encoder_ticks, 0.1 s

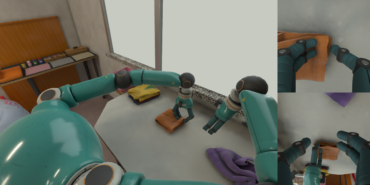R joints 115 83 -63 89 -68 87 29, 581 -263 134, 7 33 -94, -99 -9 -10, 49, tips 0 -33 145, 12 32 146, -12 33 146. L joints 134 14 -87 39 -76 87 -33, 609 -106 36, 0 -2 -100, 5 -100 2, 26, tips 0 22 145, 12 -20 146, -12 -21 146. Torso joints 274. Base. Camera 105 -405 598, 50 66 -56, 77 -64 -8
3359,2991,1328,3058,1276,3042,2382,49,0,-33,145,12,32,146,-12,33,146,3567,2206,1056,2497,1188,3039,1669,26,0,22,145,12,-20,146,-12,-21,146,274,0,0,2048

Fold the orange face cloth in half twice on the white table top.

3359,2991,1328,3058,1276,3042,2382,49,0,-33,145,12,32,146,-12,33,147,3568,2195,1057,2481,1188,3040,1664,34,0,27,145,12,-26,146,-12,-26,146,274,0,0,2048
